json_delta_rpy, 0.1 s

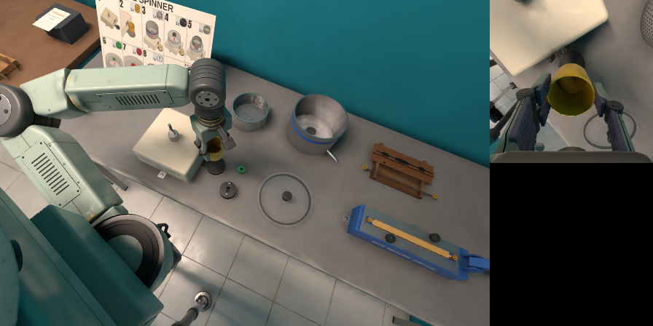R 528 107 143, 0 1 -100, 97 -24 0, 53. Base. Camera 322 -133 726, 35 22 -91, 65 -76 7

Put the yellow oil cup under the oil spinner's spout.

{"arm": {"position": {"x": -0.6, "y": -0.3, "z": -17.8}, "grip": 0.42}}
